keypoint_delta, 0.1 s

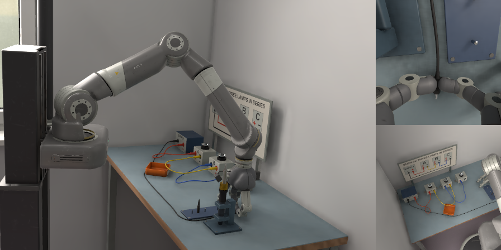R 224 673 1464, 0 100 2, -28 -2 96, 1, tips 0 -15 158, 30 104 172, 0 10 160, -30 104 172. Camera 1487, 2 24 97, 100 -7 0

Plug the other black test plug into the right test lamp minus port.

R500485500499500504501500495t500517489i500494503m500472479r500493504
